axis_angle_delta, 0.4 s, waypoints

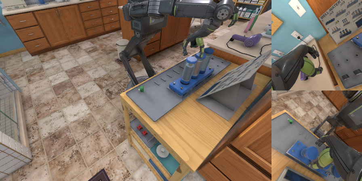R 564 -194 1023, 21 0 -98, -98 -4 -21, 72, tips 15 3 125, 24 91 125, 6 91 126, -10 40 66, -21 39 59. L 496 322 1048, 4 0 -100, -100 0 -4, 41, tips 15 -19 124, 23 -74 126, 6 -75 126, -10 -40 66, -22 -39 60. Base. Camera 863 -825 1379, -57 43 -70, 63 77 -3

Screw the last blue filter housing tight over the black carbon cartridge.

right position: 0.2 -0.5 0.1; rotation: -0.02 0.00 1.00 52.3; gripper: 7.3; thumb: 0.0 0.0 0.0; index: 0.0 0.0 0.0; middle: 0.0 0.1 0.0; ring: 0.0 0.0 -0.1; little: 0.0 0.0 -0.1
left position: 0.0 -0.1 0.0; rotation: 0.49 -0.87 -0.10 0.2; gripper: 4.1; thumb: 0.0 0.1 0.0; index: 0.0 -0.1 0.0; middle: 0.0 0.0 0.0; ring: 0.0 0.0 0.0; little: 0.0 0.0 -0.1
base: 0.0 0.0 0.0
